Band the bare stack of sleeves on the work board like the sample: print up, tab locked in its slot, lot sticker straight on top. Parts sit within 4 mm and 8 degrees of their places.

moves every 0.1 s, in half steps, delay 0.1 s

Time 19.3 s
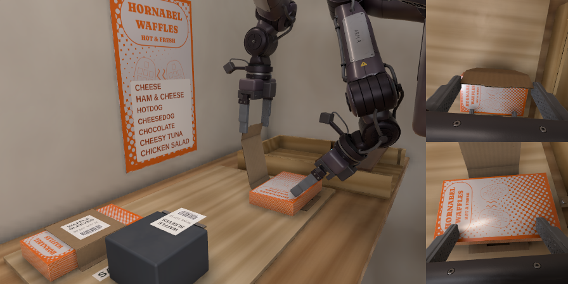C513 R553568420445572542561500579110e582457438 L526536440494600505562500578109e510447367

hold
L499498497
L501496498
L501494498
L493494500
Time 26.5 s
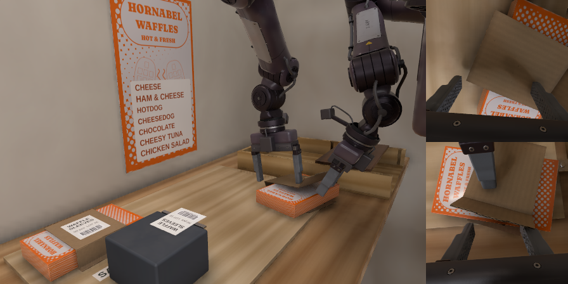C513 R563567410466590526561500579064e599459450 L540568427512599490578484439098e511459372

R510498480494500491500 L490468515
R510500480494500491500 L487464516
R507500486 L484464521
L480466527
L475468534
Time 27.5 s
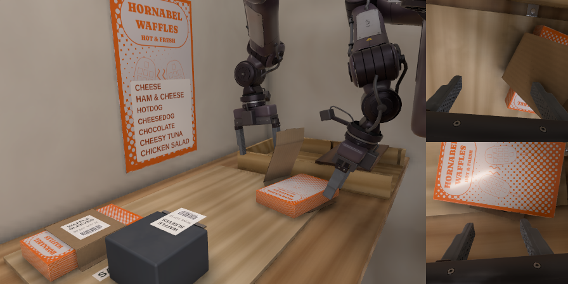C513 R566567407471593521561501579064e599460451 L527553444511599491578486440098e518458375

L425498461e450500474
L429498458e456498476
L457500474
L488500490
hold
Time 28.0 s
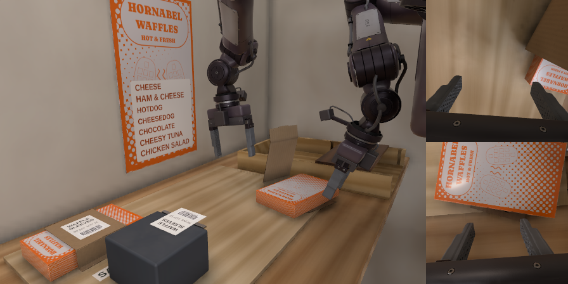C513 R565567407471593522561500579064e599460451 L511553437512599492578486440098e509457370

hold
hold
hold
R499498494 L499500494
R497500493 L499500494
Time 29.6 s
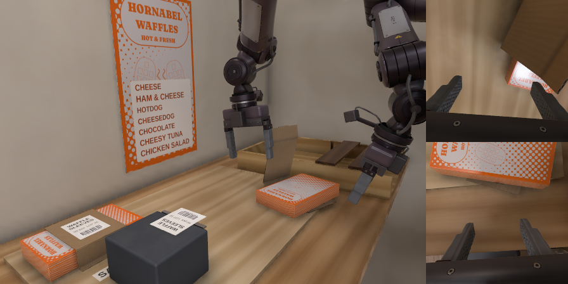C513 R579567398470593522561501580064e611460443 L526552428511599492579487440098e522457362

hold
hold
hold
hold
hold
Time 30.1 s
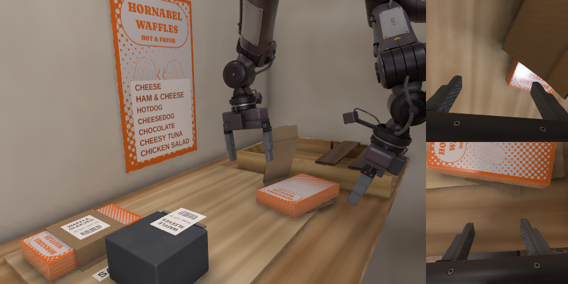C513 R577568399472593521561500579064e610460443 L523554430512599491579486440098e521456362

hold
hold
hold
R482498502504510505519 L495516468512510496489
R466498504509520508537 L495530439524520489478
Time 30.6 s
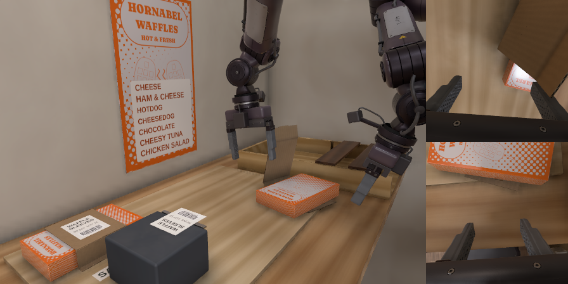C513 R577568399471593522562501579064e609460442 L524554429512599492578486439098e516456359

R458502501509524508500 L492532428529522485500
R458506506509524508540 L496536430529522485480
R467512514511524509529 L503542437527522484500
R473518518511524509500e450510463 L509546443525522483500
R478524522510522507500e450500455 L517552456524520482500
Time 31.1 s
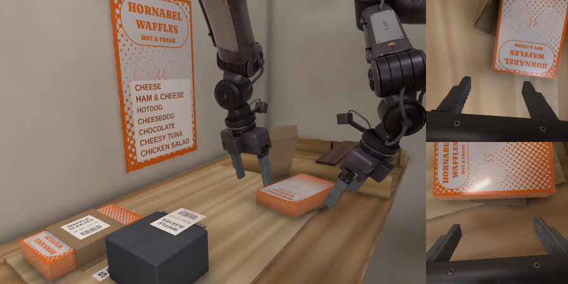C513 R566570402470588537578500563110e595464433 L522565411525596514562495422072e494460333

R484524521510520507500e461508465 L521554471522518485500e470562454
R492514512507512504500 L514536485513510492500
R499504504
L504498501
L504498501500500500500
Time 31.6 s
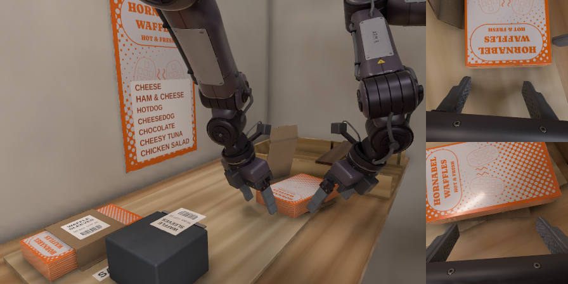C513 R563574406472585545585500553110e589465428 L525574406536591523553500415072e490469327

L503498499
hold
hold
R503500499500502500500
R504500501 L503498502
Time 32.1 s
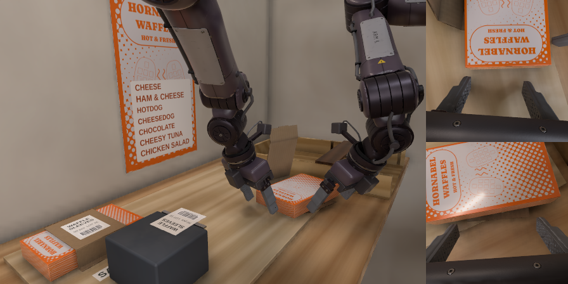C513 R563574406472585545585500553110e589465428 L525574406536590523553500415072e490469327

R504498501
hold
hold
hold
R501502503 L511502502
R497506508499498502500 L517504504
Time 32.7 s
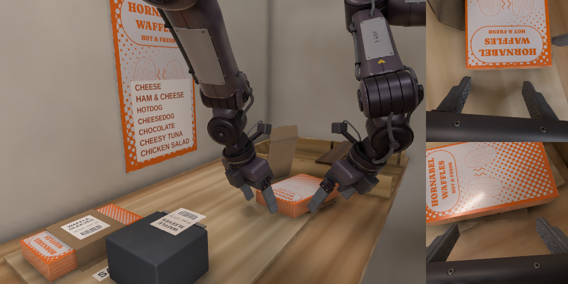C513 R563574406472585545585500553110e589465428 L526574406536591523553500415072e491469327

R499504509 L516502505
R500500507 L511500505
R499498504 L509498504
R499498504 L509498504
R499500504 L511498505
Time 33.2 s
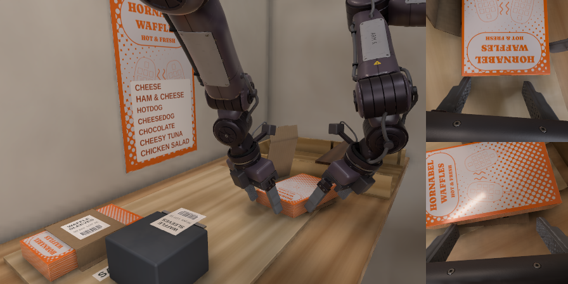C513 R562575408471585544584500554110e591465430 L529575408536591523553500415072e491470329

R499500504 L511498505
R499500504 L509498504
R499498504 L509500504
R497498505 L509500504
R498498503 L509498504
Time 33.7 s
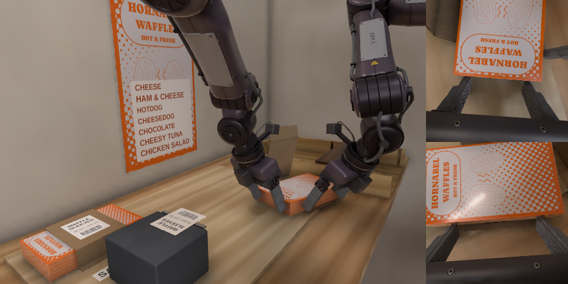C513 R562575410471585544584500553110e592465431 L531575409536591523553500415072e492470331

hold
hold
hold
R504496498 L496494495
R506492494 L488484497498500499506
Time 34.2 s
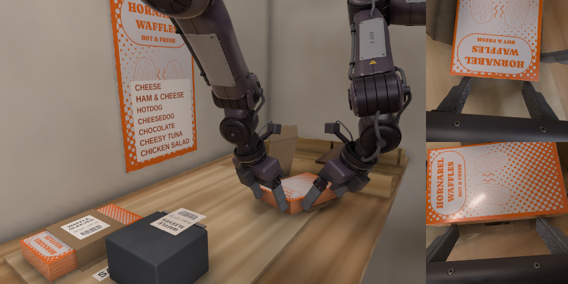C513 R561574410471585544584500553110e592464431 L531574409536591523553500415072e492470331

R504482493 L471462519
R503472495 L455444547498502499518
R504464498 L455438564
R501464503503500502500e505470496 L460440572497502498511
R487478523519502510500e467472459 L470444578498502496500
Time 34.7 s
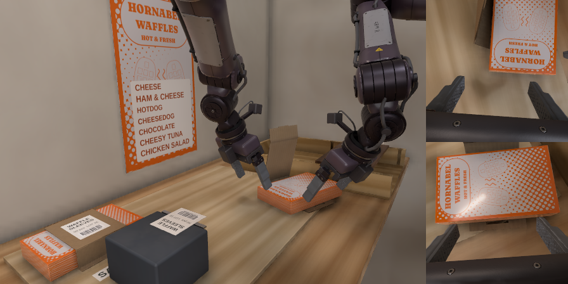C513 R562567410471584545584500554110e593459431 L520561422538590520552497415101e496464337

R475492541533502519500e435486424 L479448582498502496509
R479502529523500515500e451500439 L492454585498502496500
R493510507508500505500 L508458589498502496500
R503514502 L536466588
R506512502 L556472582498500499500
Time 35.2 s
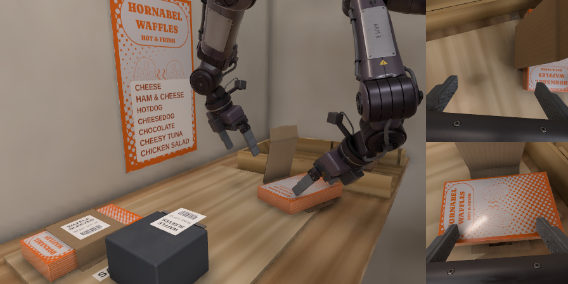C513 R557568416464573558585500553110e583459419 L520549446542589517550493414110e513465358

L566482563498502499500
R503506499 L568490542499502497500
L545498515
L523502491
L515504474498498503500
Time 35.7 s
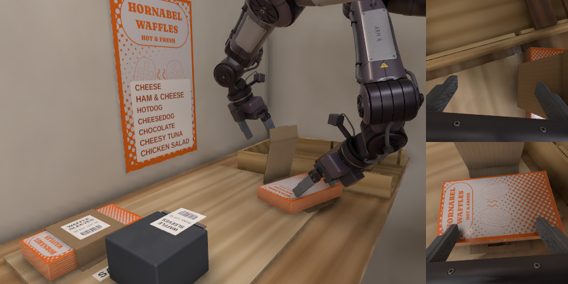C513 R558568416464573558585500553110e583459419 L534547455544589516549491413110e525467367

L520508463495500508500
L527510455490502515500
L531514449483502522500
L533520445479500525500
L532526447479500525500
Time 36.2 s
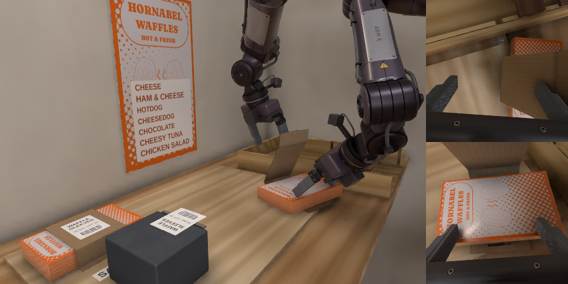C513 R558568416464573558585500553110e583459419 L541551443529596505550489414110e523460364

L529534452481502526500
L525536459483502522500
L515522474490500512500
hold
hold
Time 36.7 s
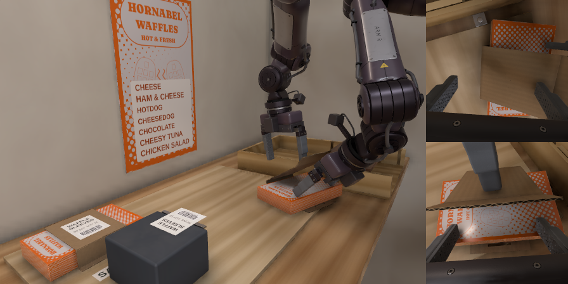C513 R558568416464573558585500553110e583459419 L546558435514599493552486416110e530459368

L501500498
hold
hold
L509518487496500507500
L515536477492500512500e517528514
L515542477492500509500e513538513
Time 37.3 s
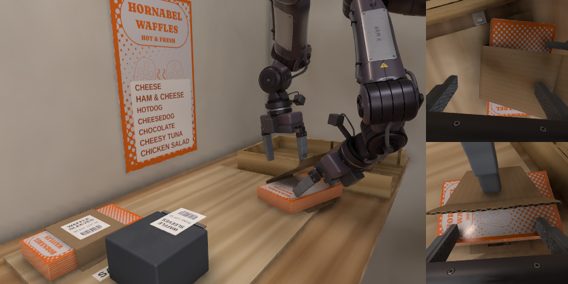C513 R558568416464573558585500553110e583459419 L547560433511599491552486416110e532462369

L509538482494500506500e508536510
L507530486498500503500e504534505
R504504498 L507524490499500502494e495524504
R506488494495500497500 L503512492500500500500e497516501
R510472488488500492500 L503502495500500500488e499506502
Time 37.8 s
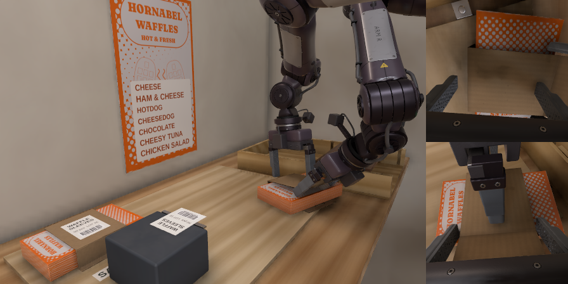C513 R558568416464573558585500553110e584458420 L549569429508599487553485416110e532469370

R516458479482500488500 L504498493
R520458470477500485460
R522472462478500486460
R522488462485500490460 L501498496
R514496476492500495500
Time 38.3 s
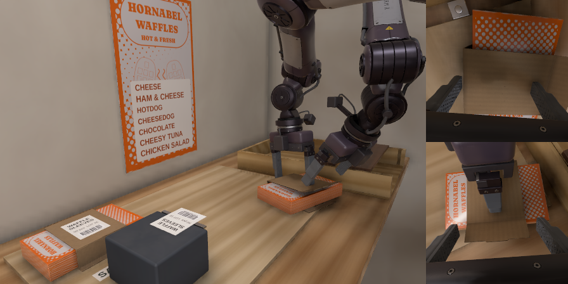C513 R563560409473586544585500553110e595448428 L550569429508599487553485416098e531469370

hold
R499500497500500500464
hold
hold
hold
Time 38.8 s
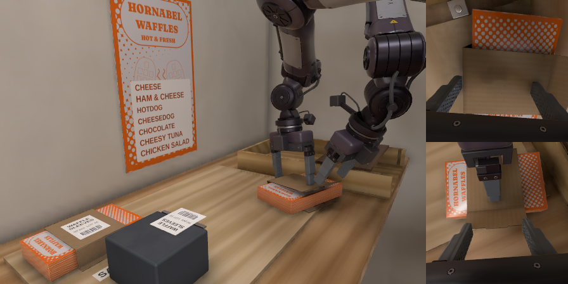C513 R564560407474587542585500553070e595448428 L550569429508599487553485416098e531468370

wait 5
L501500496
hold
hold
hold
R501508496
R500520493
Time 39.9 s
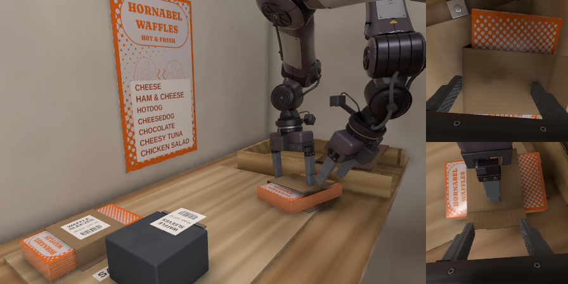C513 R564560407474587542585500553064e595449428 L550569429508599487553485416098e531469370

R500526493497500501500
R503524492 L501498496
R504524493498500499500
R504524493
R502524494498500499500
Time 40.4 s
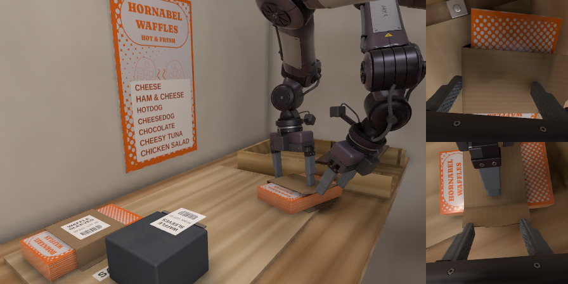C513 R564567406474588540585500553064e592454428 L550569428508599487553485416098e531468370

R501524496
R500522500
R499520502502500501500
R499518502
R498514503503500502500
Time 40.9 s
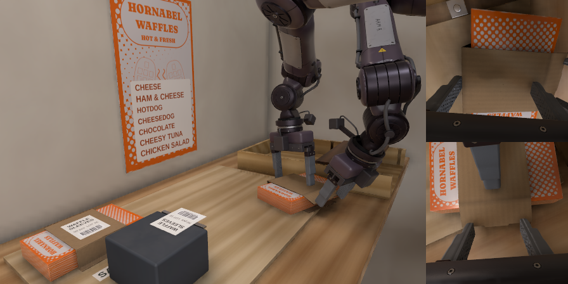C513 R564573406474588540585500553064e590459428 L550569428508599487553485416098e531468370

R497510505503500502500e493506493
R497508505503500502500
R493504507503500502500
R492502509505502503500
R493500510505500503500
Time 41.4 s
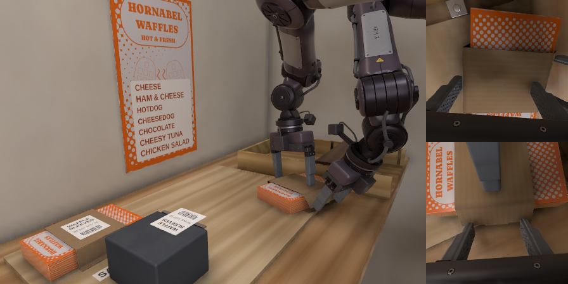C513 R562575408473586543585500553064e588461426 L550569428507599487553485416098e531468370

R493498510505500503500 L503500495
R496498507505500503500 L507502490502502501500
R498500503 L509502487503502502500
R499502502 L506502487
R498502503 L506502487
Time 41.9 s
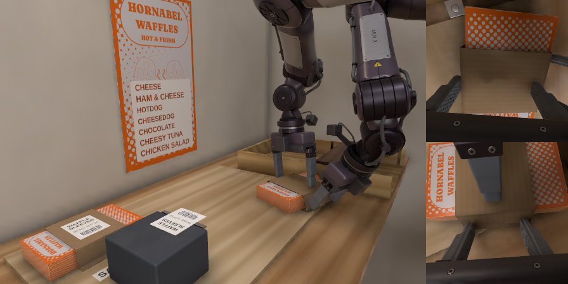C513 R561576410471584546585500553064e587461425 L550570428506599489552488416099e529468369

L504502491500500500500
hold
hold
L504504493
L504508493
